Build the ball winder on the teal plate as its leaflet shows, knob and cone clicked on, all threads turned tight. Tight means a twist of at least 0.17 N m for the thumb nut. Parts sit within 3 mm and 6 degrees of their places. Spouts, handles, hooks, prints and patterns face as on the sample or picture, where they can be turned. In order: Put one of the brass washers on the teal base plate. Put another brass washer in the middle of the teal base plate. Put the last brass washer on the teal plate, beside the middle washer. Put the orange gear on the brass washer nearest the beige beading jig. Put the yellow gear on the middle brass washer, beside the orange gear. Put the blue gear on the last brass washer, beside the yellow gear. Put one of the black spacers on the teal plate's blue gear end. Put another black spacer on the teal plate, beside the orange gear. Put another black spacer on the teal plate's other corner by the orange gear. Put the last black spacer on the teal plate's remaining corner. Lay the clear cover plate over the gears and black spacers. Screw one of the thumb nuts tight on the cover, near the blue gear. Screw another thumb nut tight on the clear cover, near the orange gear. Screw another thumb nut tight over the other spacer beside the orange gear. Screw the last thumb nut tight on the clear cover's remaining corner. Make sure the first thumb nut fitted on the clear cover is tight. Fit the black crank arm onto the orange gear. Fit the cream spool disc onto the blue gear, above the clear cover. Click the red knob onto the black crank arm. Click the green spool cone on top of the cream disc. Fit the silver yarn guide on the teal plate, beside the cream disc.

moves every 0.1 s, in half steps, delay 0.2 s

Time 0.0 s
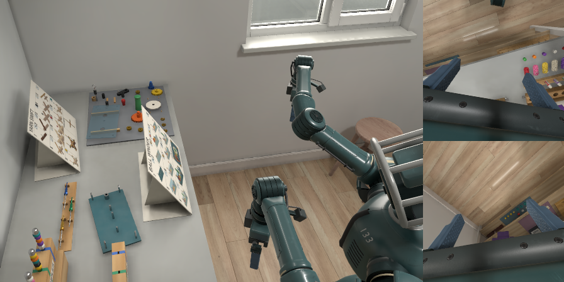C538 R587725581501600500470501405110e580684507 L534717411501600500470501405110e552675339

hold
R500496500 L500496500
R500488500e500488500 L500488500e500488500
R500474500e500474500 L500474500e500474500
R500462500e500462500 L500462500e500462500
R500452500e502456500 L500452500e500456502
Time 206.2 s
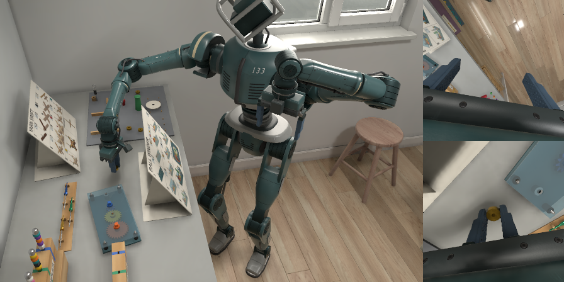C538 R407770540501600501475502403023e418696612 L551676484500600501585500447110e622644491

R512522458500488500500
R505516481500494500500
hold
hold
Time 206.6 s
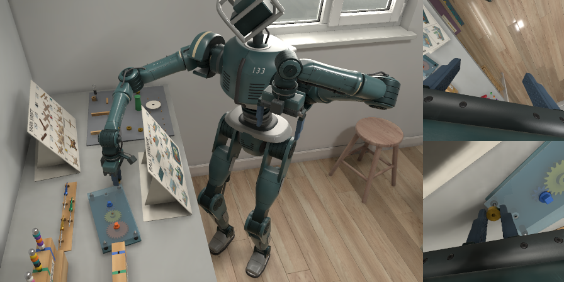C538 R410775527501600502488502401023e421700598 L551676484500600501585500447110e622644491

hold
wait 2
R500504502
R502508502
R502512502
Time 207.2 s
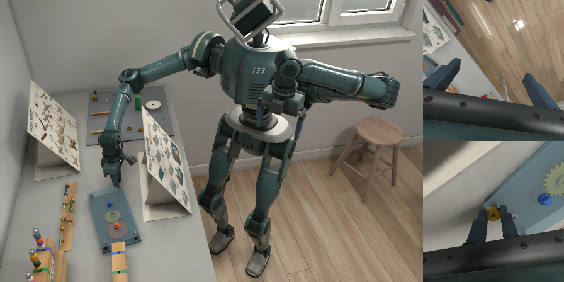C538 R410775527501600502488502401023e421700597 L551676484500600501585500447110e622644491

R500510500
R500510500
R500510500
R500510500
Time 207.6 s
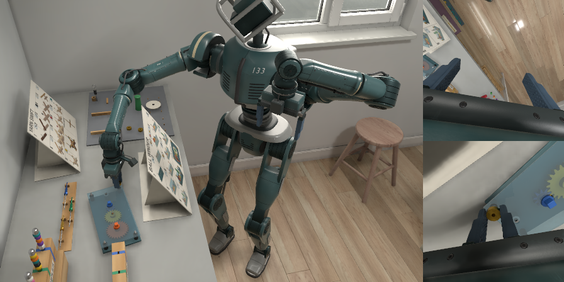C538 R410777528501600502488502401023e422701597 L551676484500600501585500447110e622644491

R500510500
hold
hold
hold
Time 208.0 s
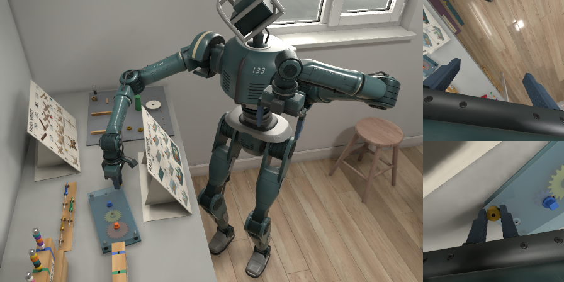C538 R410779528501600501488501401023e422702597 L551675484500600501585500447110e622644491

Re498492498
Re495480495
Re495472491
Re494468489
Re496470486
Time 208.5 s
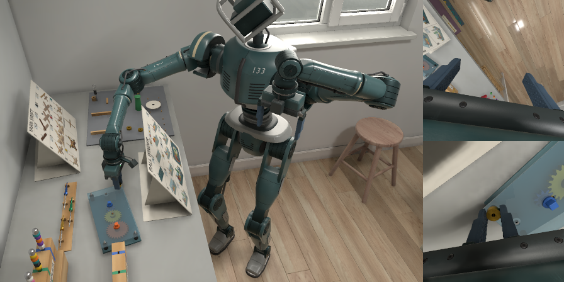C538 R410779528501600501488501401023e421700596 L551676484500600501585500448110e622644491

R500508502e497470490
Re499482492
hold
hold
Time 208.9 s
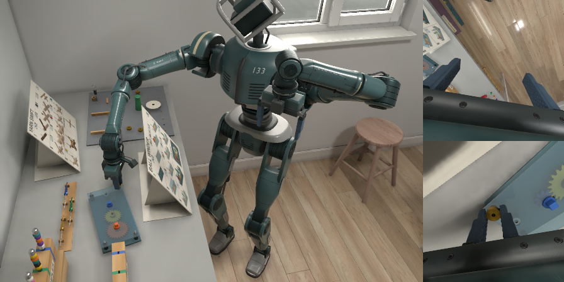C538 R410778527501600501488501401023e420693594 L551676484500600501585500447110e622644491

hold
R500508502500546500500
R500508502500592500500
R500508502502614500500
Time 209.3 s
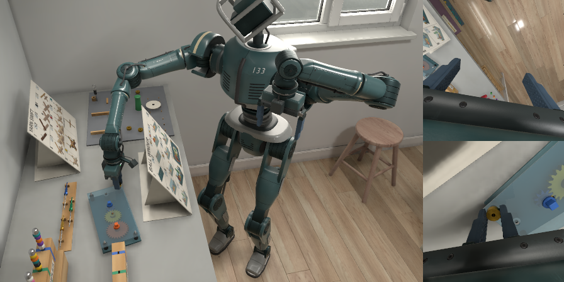C538 R410778527501600501488501401023e420692594 L551675484500600501585500447110e622644491

R500508502502616500500
R500508502502616500500
R500508502502616500500
R500508502502618500500e501498496
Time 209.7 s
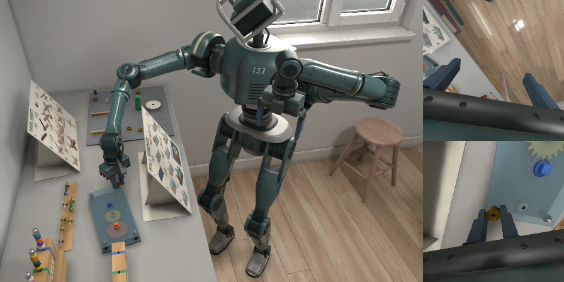C538 R410779527500600501425501433023e420693594 L551676484500600501585500447110e622644491

R500508502500618500500
R500508502502618500500
R500508502502616500500
R500508502500616500500
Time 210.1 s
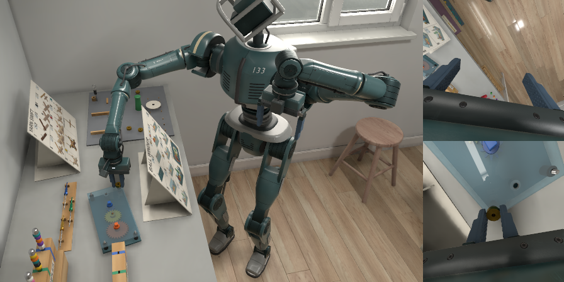C538 R410779527500600501401500510023e420693594 L551675484500600501585500447110e622644491

R500508502500618500500
R500508502500618500500
R500508502500616500500e500500498
R500508502502616498500e500496500
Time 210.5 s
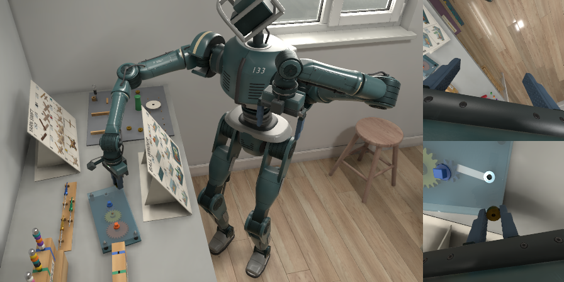C538 R410779527500600501440499580023e420693594 L551676484500600501585500447110e622644491

R500508502500618498500
R502508502500618500500
R502508502502618500500
R502508502502616500500
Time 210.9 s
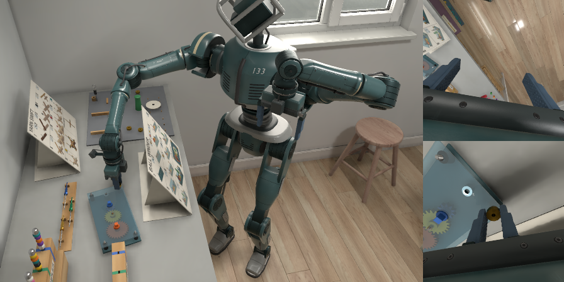C538 R410779527500600501519499598023e420693594 L551676484500600501585500448110e622645491

R502508502500610500510
R502508502500572500507
hold
hold
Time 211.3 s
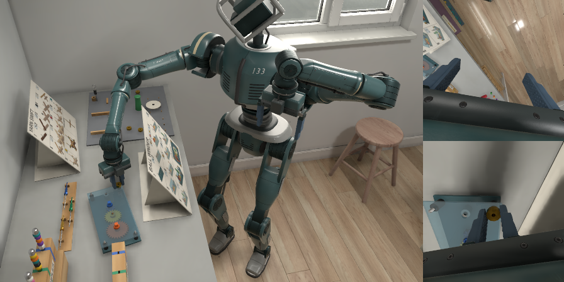C538 R410779528500600501584499554026e420694594 L551675484500600501585500447110e622645491

R500498500500492500500
R500500500500454500500
R498500500500412500500
R500500500500390500500
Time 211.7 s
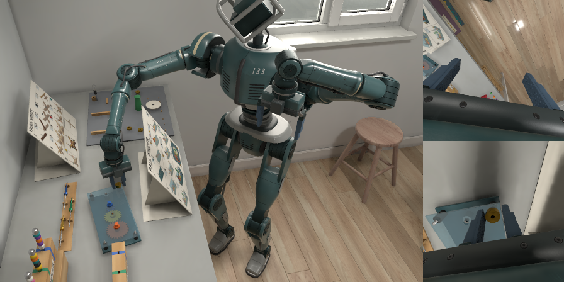C538 R410780528500600501590499544030e420694594 L551675484500600501585500447110e622645491

R500500500500386500500
R500500500500384500500e500494498
R500500500500384500500
R500500498500384500500
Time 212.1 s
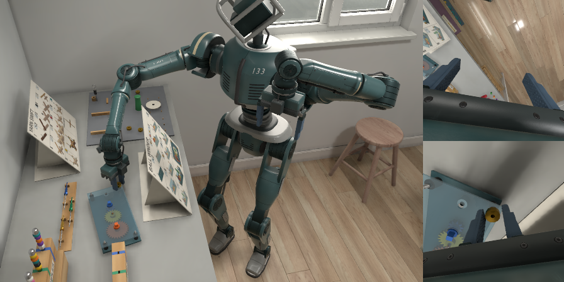C538 R410780528500600501540499592030e420694595 L551675484500600501585500447110e622645491

R500502500500384500500
R500500500500384500500
R500500500500384500500
R500500500500384500500
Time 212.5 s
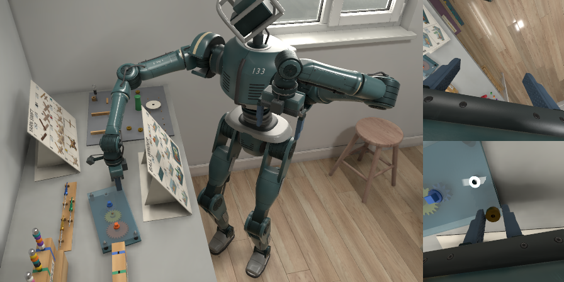C538 R410780528500600501459499591030e420694594 L551676484500600501585500447110e622645491

R500500500500384500500
R500500500500384500500e500492500
R500500500500384500500
R500500500500384500500
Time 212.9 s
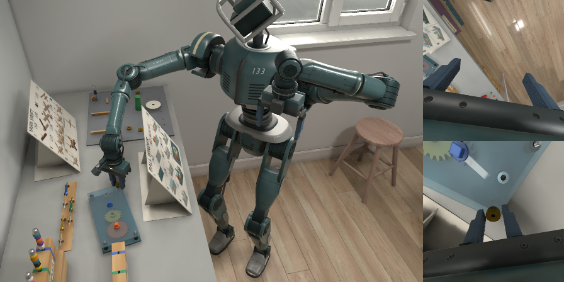C538 R410780528500600501405500531030e420694594 L551676484500600501585500447110e622645491

R500500500500384500500
R500500500500384498500
R500500500500384498500
R500502500500384500500
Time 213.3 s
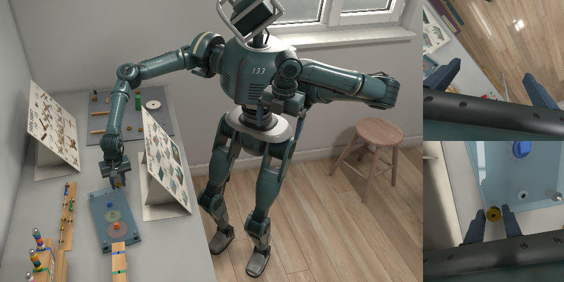C538 R410780528500600501413501450030e420693594 L551676484500600501585500447110e622644491

R500500500500392500500
R502500500500430500500
hold
hold
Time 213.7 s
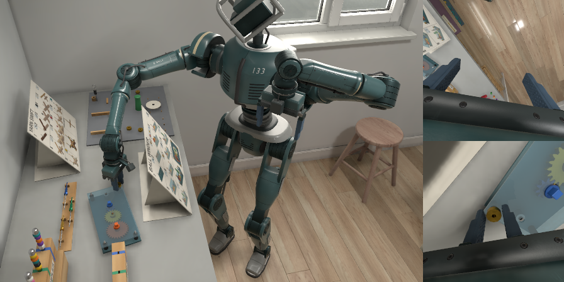C538 R410780528500600501476501403030e420693594 L551676484500600501585500447110e622644491

R498500500500500500470
hold
hold
R500500502
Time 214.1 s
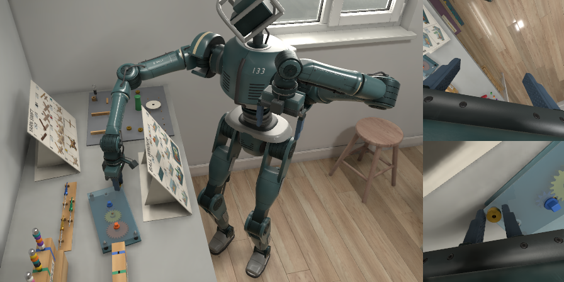C538 R410780528500600501488501401026e420693594 L551676484500600501585500447110e622644491

R500500502500508500500
R500500502500546500500
R500500502500588500500e499496496
R500500502500612500500
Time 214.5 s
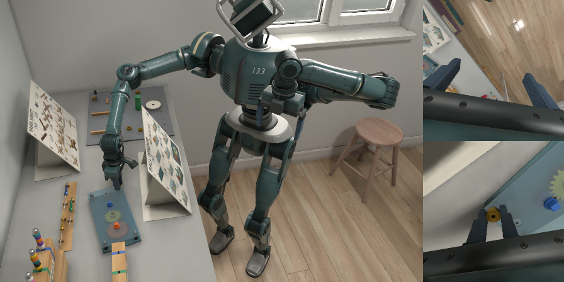C538 R410780527500600501487501401023e420693594 L551676484500600501585500447110e622644491

R500500502500618500500
R500500502500618500500
R500500502500616500500
R500500502502616500500
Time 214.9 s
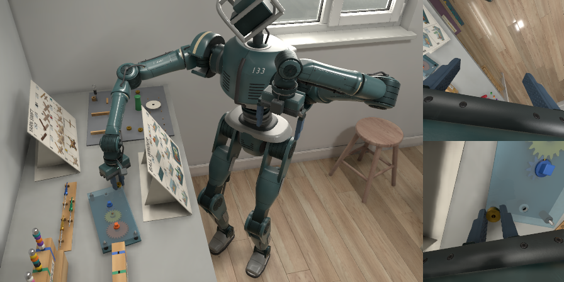C538 R410780527500600501426501433023e420693594 L551676484500600501585500447110e622644491

R500500502502618500500e500494500
R500500502500618500500
R500500502500618500500
R500500502500618500500
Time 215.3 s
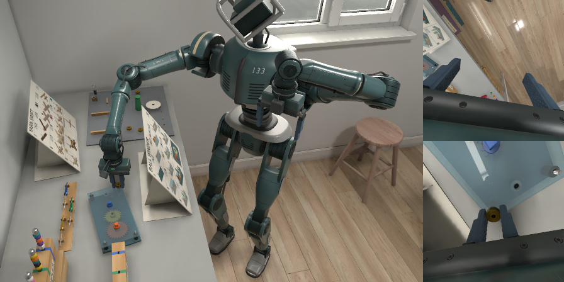C538 R410780527500600501400500510023e420693594 L551676484500600501585500448110e622644491

R500500502502616500500
R500500502502616500500
R502500502500616500500
R502500502500616500500
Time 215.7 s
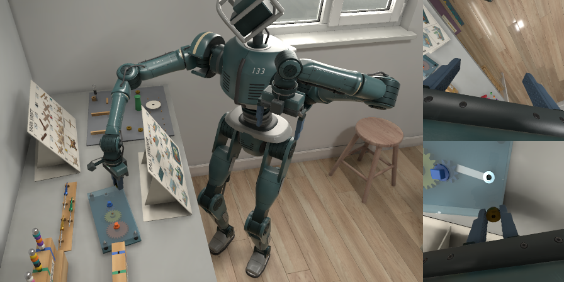C538 R410780527500600501441499580023e420694594 L551676484500600501585500447110e622644491

R502500502500616500500e500496498
R502500502500616500500
R502500502500616500500
R502500502500616500500
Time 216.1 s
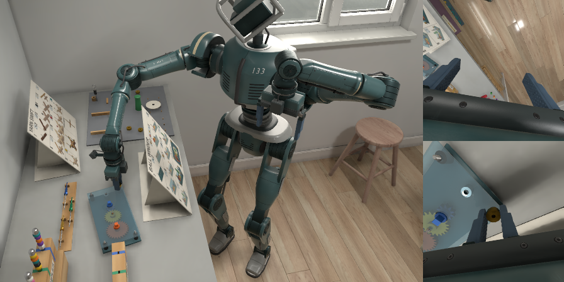C538 R410780527500600501519499598023e420694594 L551676484500600501585500447110e622644491

R502502502500608500510
R502500502500570500507
hold
hold
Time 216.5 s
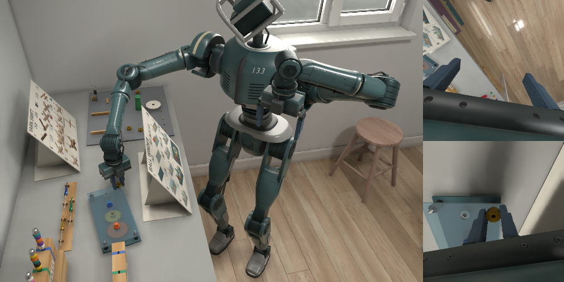C538 R410780528500600501585499553024e420694594 L551676484500600501585500447110e622644491

R500500498500500498500
hold
R500502500500500500500
hold
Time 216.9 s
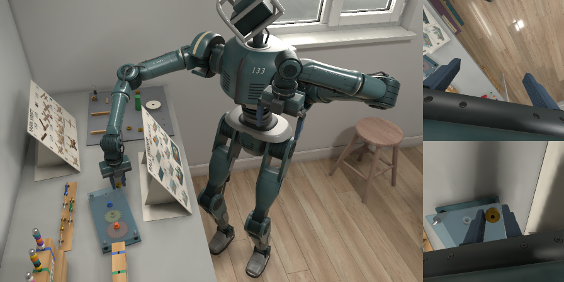C538 R410780528500600501590499543030e420694594 L551676484500600501585500447110e622644491

hold
R500500500500454500500
R500500500500408500500
R500500500500386500500
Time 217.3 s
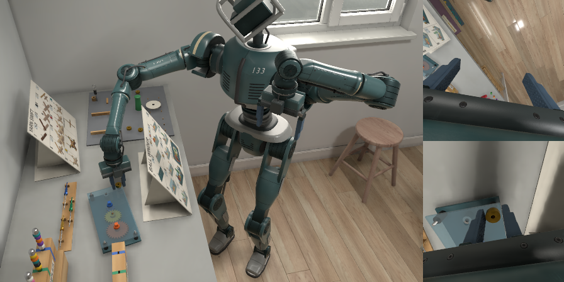C538 R410780528500600501590499543030e421694594 L551676484500600501585500447110e622644491

R500500500500384500500e500492498
R500500500500384500500
R500498498500384500500
R500498500500384500500
